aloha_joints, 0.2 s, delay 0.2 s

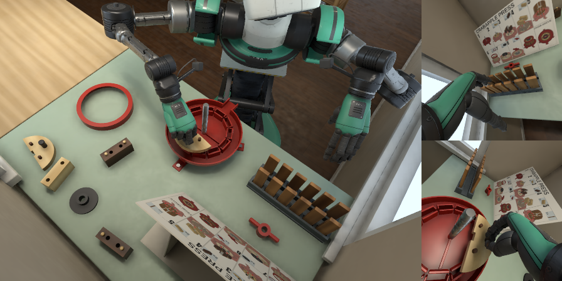R joints 121 67 -87 111 98 -67 5, 538 -192 139, 1 -2 -100, 75 66 -1, 7, tips 16 35 124, 24 55 125, 6 58 125, -10 43 55, -22 42 51. L joints 102 51 -45 110 72 -105 42, 531 203 240, 0 -1 -100, -100 10 0, 96, tips 15 12 123, 21 -106 124, 4 -106 125, -13 -107 122, -28 -104 102. Torso joints 131. Base. Camera 975 -90 895, -50 -3 -87, -16 99 6
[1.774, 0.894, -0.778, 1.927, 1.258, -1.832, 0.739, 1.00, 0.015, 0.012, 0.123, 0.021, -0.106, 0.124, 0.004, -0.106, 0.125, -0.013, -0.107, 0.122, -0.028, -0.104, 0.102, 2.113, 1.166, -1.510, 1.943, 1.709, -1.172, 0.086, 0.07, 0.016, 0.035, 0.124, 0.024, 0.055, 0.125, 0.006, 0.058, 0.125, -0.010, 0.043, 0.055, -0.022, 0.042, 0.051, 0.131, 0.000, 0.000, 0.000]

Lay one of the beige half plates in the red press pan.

[1.774, 0.894, -0.778, 1.927, 1.259, -1.832, 0.739, 1.00, 0.015, 0.012, 0.123, 0.021, -0.106, 0.124, 0.004, -0.106, 0.125, -0.013, -0.107, 0.122, -0.028, -0.104, 0.102, 2.095, 1.154, -1.500, 1.972, 1.734, -1.162, 0.061, 0.00, 0.017, 0.049, 0.120, 0.022, 0.048, 0.123, 0.006, 0.051, 0.122, -0.010, 0.043, 0.056, -0.021, 0.042, 0.051, 0.131, 0.000, 0.000, 0.000]
